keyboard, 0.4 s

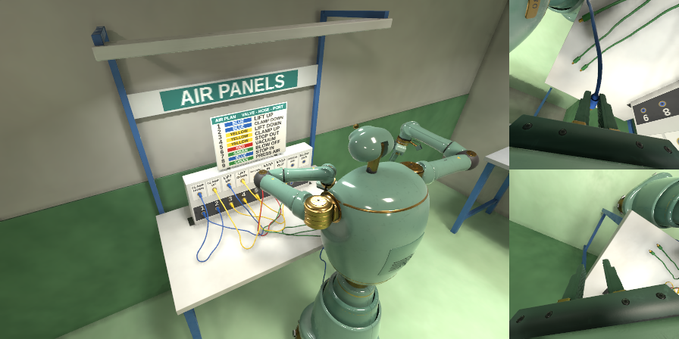R 757 802 1254, -19 98 7, -41 -1 -91, 31. L 356 858 1029, 27 90 34, -78 0 63, 14. Base. Camera 1079, -2 55 83, 100 4 0

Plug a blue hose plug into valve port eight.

L> x13
